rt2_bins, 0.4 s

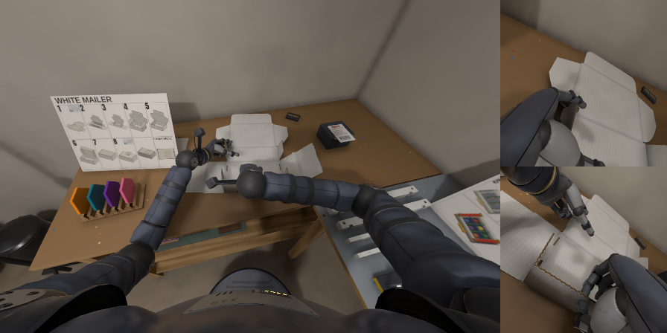R 454 19 54, 5 1 -100, 100 2 5, 0, tips 17 34 107, 20 48 105, 7 45 63, -10 43 56, -22 41 51. L 632 82 64, 26 -87 -43, -90 -38 23, 84, tips 15 2 124, 24 -96 125, 7 -99 125, -10 -40 66, -22 -39 59. Base. Head 1 52. Camera 124 0 586, 62 1 -79, 1 -100 0

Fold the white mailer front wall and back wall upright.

0 128 128 128 128 128 128 255 128 128 128 128 128 128 128 128 128 128 128 128 128 128 128 105 130 155 81 128 137 40 128 128 128 128 128 128 127 131 127 128 128 128 128 128 128 128 128 128 128 128
